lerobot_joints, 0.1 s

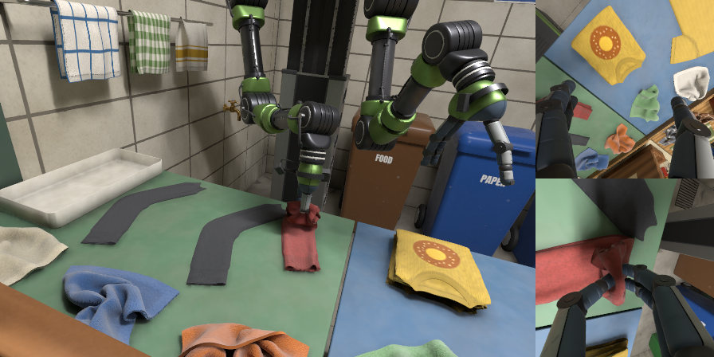R joints -46 19 87 -10 -90 -150, 412 131 876, -36 -10 -93, -90 -23 37, 4, tips 0 -18 145, 12 3 147, -12 3 146. L joints 23 12 131 -16 -95 -168, 484 435 1082, 12 12 -98, 71 69 17, 126, tips 0 75 145, 12 -74 147, -12 -74 147. Torso joints 656. Base. Camera 1111 264 1273, -86 -29 -43, -36 93 8
{"right_j1.pos": -45.8, "right_j2.pos": 18.7, "right_j3.pos": 86.8, "right_j4.pos": -9.6, "right_j5.pos": -89.9, "right_j6.pos": -150.2, "right_grip.pos": 3, "right_thumb_x.pos": 0.0, "right_thumb_y.pos": -17.6, "right_thumb_z.pos": 144.7, "right_index_x.pos": 11.5, "right_index_y.pos": 2.8, "right_index_z.pos": 146.7, "right_middle_x.pos": -11.5, "right_middle_y.pos": 3.4, "right_middle_z.pos": 146.3, "left_j1.pos": 23.0, "left_j2.pos": 12.1, "left_j3.pos": 131.0, "left_j4.pos": -16.2, "left_j5.pos": -94.9, "left_j6.pos": -167.5, "left_grip.pos": 100, "left_thumb_x.pos": 0.0, "left_thumb_y.pos": 75.2, "left_thumb_z.pos": 145.4, "left_index_x.pos": 11.5, "left_index_y.pos": -74.1, "left_index_z.pos": 146.5, "left_middle_x.pos": -11.5, "left_middle_y.pos": -74.1, "left_middle_z.pos": 146.5, "t1.pos": 656.3, "forward.pos": 0.0, "left.pos": 0.0, "turn_left.pos": 0.0}

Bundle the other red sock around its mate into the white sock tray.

{"right_j1.pos": -42.4, "right_j2.pos": 28.2, "right_j3.pos": 70.0, "right_j4.pos": -3.2, "right_j5.pos": -91.6, "right_j6.pos": -155.9, "right_grip.pos": 0, "right_thumb_x.pos": 0.0, "right_thumb_y.pos": -7.6, "right_thumb_z.pos": 141.5, "right_index_x.pos": 11.5, "right_index_y.pos": -5.8, "right_index_z.pos": 142.7, "right_middle_x.pos": -11.5, "right_middle_y.pos": -4.9, "right_middle_z.pos": 143.2, "left_j1.pos": 23.0, "left_j2.pos": 12.1, "left_j3.pos": 131.0, "left_j4.pos": -16.2, "left_j5.pos": -94.9, "left_j6.pos": -167.5, "left_grip.pos": 100, "left_thumb_x.pos": 0.0, "left_thumb_y.pos": 75.2, "left_thumb_z.pos": 145.4, "left_index_x.pos": 11.5, "left_index_y.pos": -74.1, "left_index_z.pos": 146.5, "left_middle_x.pos": -11.5, "left_middle_y.pos": -74.1, "left_middle_z.pos": 146.5, "t1.pos": 656.3, "forward.pos": 0.1, "left.pos": 0.0, "turn_left.pos": 0.0}
